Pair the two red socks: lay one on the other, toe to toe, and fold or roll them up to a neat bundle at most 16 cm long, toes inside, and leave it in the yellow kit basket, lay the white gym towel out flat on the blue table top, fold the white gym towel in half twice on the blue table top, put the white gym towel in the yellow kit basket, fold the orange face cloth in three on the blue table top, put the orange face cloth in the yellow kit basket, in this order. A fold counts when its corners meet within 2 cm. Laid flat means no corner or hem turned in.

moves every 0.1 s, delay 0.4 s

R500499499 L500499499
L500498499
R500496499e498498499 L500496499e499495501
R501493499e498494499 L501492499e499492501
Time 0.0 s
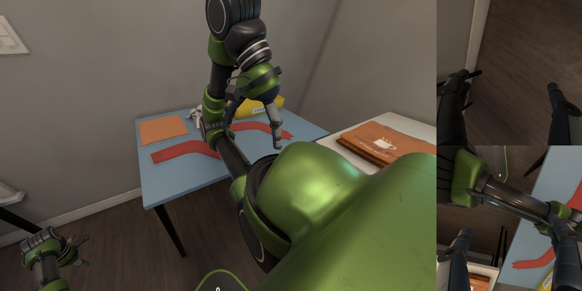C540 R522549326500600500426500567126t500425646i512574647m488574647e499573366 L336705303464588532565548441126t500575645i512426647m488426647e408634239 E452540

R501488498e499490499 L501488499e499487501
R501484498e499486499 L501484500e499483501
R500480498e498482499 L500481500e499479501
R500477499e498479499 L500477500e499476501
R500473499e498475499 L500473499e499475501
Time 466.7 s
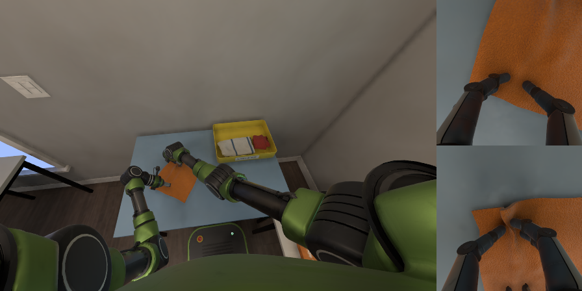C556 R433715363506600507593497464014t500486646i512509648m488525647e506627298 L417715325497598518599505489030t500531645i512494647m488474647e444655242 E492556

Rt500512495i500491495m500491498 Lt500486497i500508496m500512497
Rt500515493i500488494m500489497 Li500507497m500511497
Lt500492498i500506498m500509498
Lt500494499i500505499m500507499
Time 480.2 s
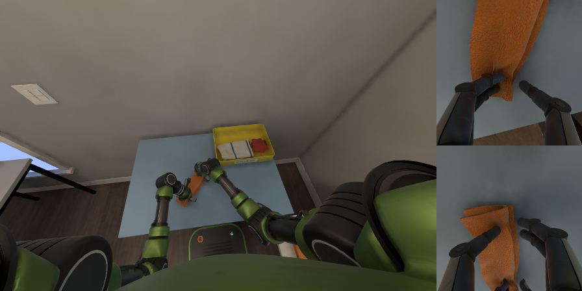C556 R478723341500600500586500449034t500474646i512524647m488526646e546654265 L457723307500600500594500465031t500527645i512481646m488476646e446654228 E492556

R504498497 L504499497i500500501m500503500
R504498497 L504499497i500501500m500504500
hold
L502499499
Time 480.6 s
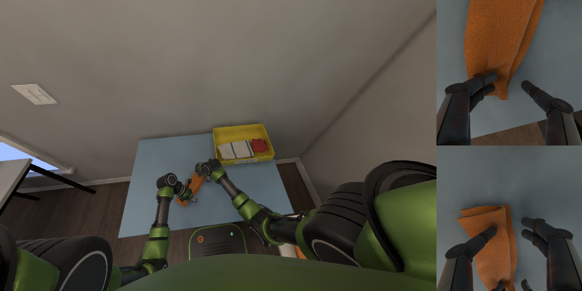C556 R480723340500600500586500449040t500471646i512528647m488528647e547654263 L458723306500600500594500465042t500529646i512472646m488468646e446654226 E492556

hold
Lm500501500
hold
hold
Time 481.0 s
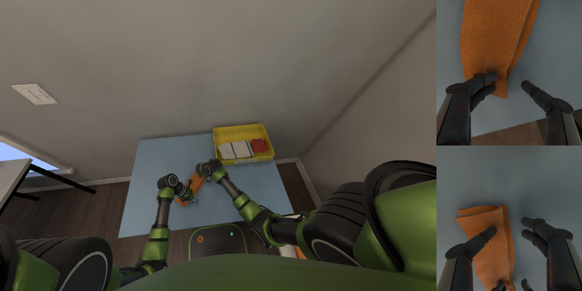C556 R481722340500600500586500449040t500471646i512528647m488528647e547654262 L459723305500600500594500465040t500529646i512472647m488471646e446654226 E492556

R501489499 L501489499
R501479499 L501480499
R501472500 L500472499
R501473499 L500473499
R500481499 L500481499
R500490499
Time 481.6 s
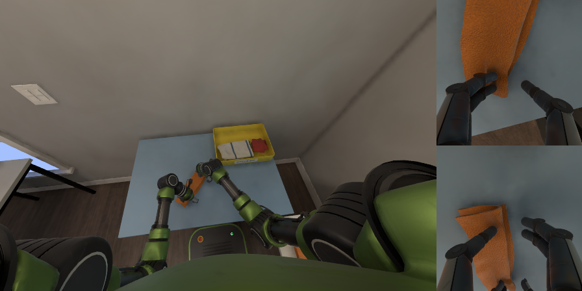C556 R481721340500600500586500449040t500471646i512528647m488528647e548654262 L459721305500600500594500465040t500529646i512472647m488472646e446654226 E492556

hold
hold
hold
L494504496503500509500
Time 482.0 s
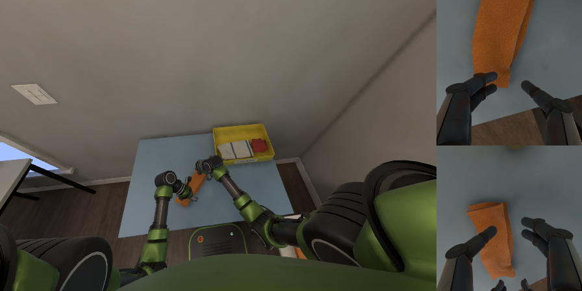C556 R481713340500600500586500449040t500471646i512528647m488528647e548654262 L459713305500600500594500465040t500529646i512472647m488472646e446654225 E492556

L488509492506500517500
L484513489509500524500
L484514490509500524500
L488515493507500517500
L493516496
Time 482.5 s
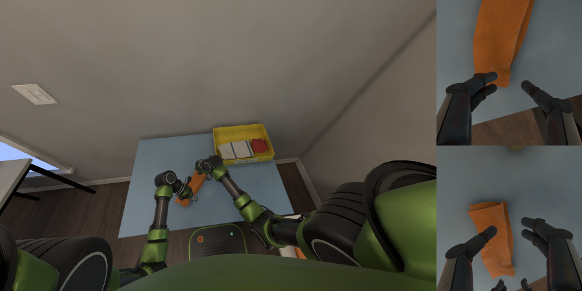C556 R481712340500600500586500449040t500471646i512528647m488528647e548654261 L458713305495600502594505465040t500529646i512472647m488472646e446654222 E492556

L497517498501500503500
L499516499
L500511499
hold
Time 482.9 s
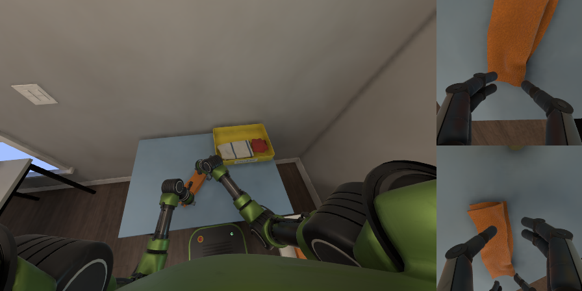C556 R481712340500600500586500449040t500471646i512528647m488528647e548654262 L453718303472596510590529467040t500529646i512472647m488472646e443653217 E492556

hold
Lt500501500
hold
hold
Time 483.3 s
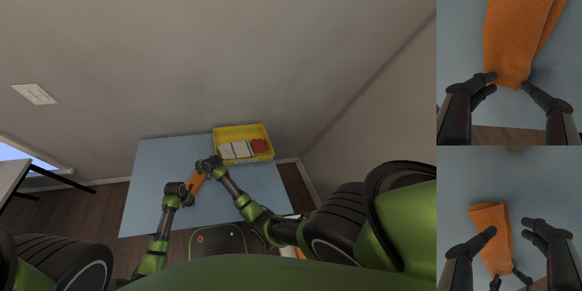C556 R481713340500600500586500449040t500471646i512528647m488528647e548654262 L452723302470595511589532467040t500529646i512472647m488472646e443652217 E492556

L499501499
L498502499
L497503497
L496502494t500501500
L494502492
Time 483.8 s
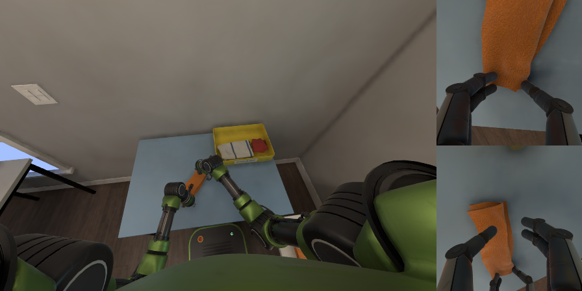C556 R481713340500600500586500449040t500471646i512528647m488528647e548654262 L452724302470595511589532467039t500528645i512472647m488472646e443652217 E492556

L494502491t500502501
hold
hold
L499501497500501501500t500503501
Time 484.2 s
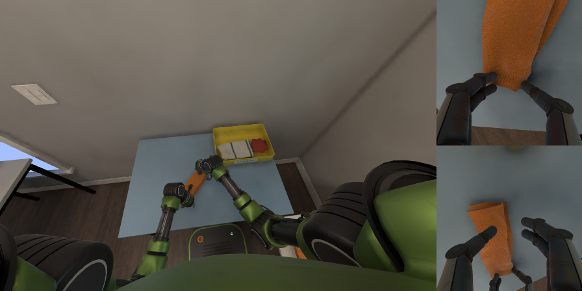C556 R481713340500600500586500449040t500471646i512528647m488528647e548654262 L451724301470595511589532467039t500528645i512472647m488472646e443652216 E492556

hold
hold
L499502497t500503501
L499497497t500508501i500496500m500496500
L498488498t500509501
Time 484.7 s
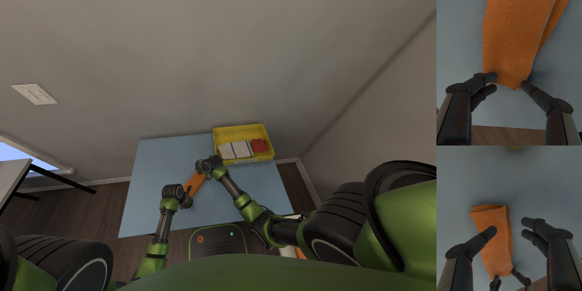C556 R481713340500600500586500449040t500471646i512528647m488528647e548654262 L450724300470595511589532467039t500528645i512472647m488472646e443652215 E492556

L498483500500494498500t500509501
L498482505500484492500t500503500
L497487508499474486500t500498499
L496490513499466481500t500496499
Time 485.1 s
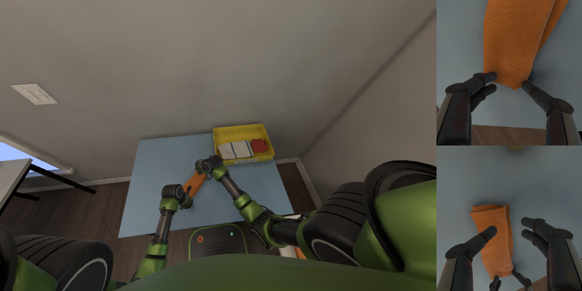C556 R481712340500600500586500449040t500471646i512528647m488528647e548654262 L450723300470595511589532467044t500532646i512471647m488470646e443652214 E492556

L495493514499464480500
L496494513499466481500
L497495509500474486500
L498497505500484492500
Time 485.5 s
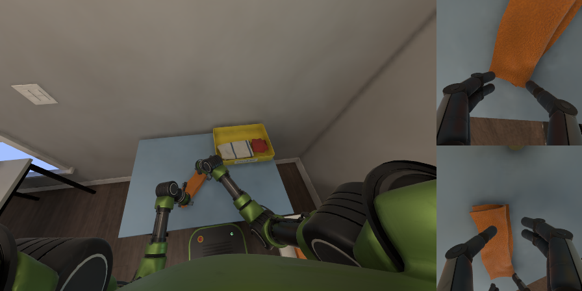C556 R481712340500600500586500449040t500471646i512528647m488528647e548654262 L449718302479598506596522485050t500536646i512468647m488468646e445652215 E492556

hold
hold
hold
L505501495503490499500
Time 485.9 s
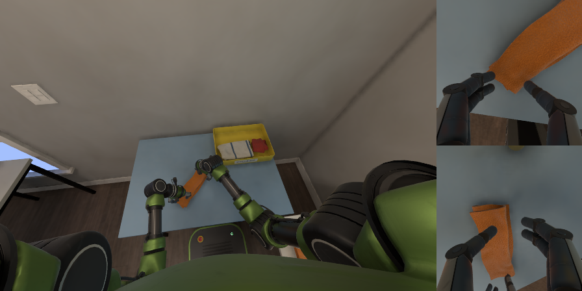C556 R481712340500600500586500449040t500471646i512528647m488528647e548654262 L448716306499600500598501522048t500534645i512468647m488468646e450653218 E492556

L510502492505479496500
L515504487507470493500
L516505486509466490500
L516506486509465488500
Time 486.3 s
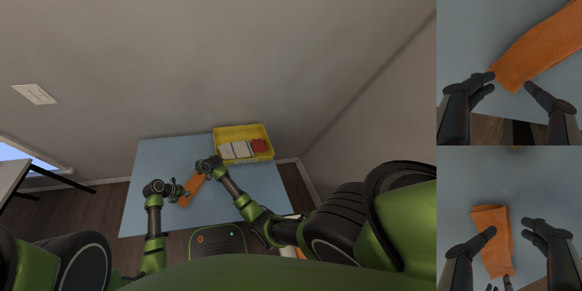C556 R481712340500600500586500449040t500471646i512528647m488528647e548654262 L448716306500600500597500526048t500533645i512468647m488468646e450653218 E492556

L514506488509466488500
L511509491507475491500
L507512494505486494500
L504514496503494497500
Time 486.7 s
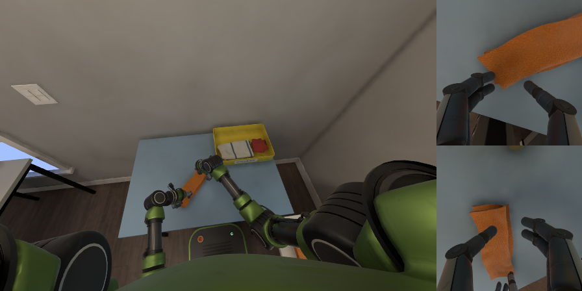C556 R481712340500600500586500449040t500471646i512528647m488528647e548654262 L453718302507599509582489557048t500533645i512468647m488468646e453649207 E492556

L501514498
L501510499
L500505500
Li500499500
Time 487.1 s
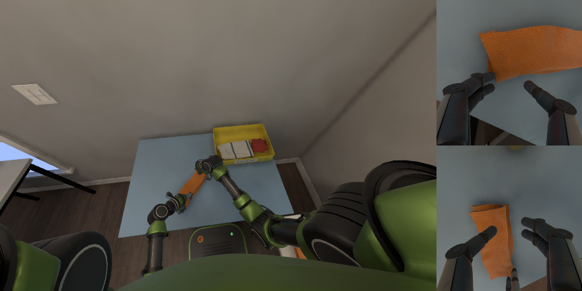C556 R481712340500600500586500449040t500471646i512528647m488528647e548654262 L456722300514597519561476575048t500533645i512468647m488468646e454644196 E492556

L500501499500500499500
hold
hold
hold
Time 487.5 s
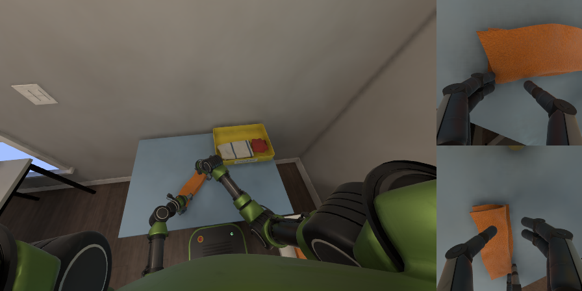C556 R481712340500600500586500449040t500471646i512528647m488528647e548654262 L456724300514597520560475576048t500533645i512469646m488468646e454645196 E492556

L504501498i500498501
L507501497
L510501495i500497501
L510501495
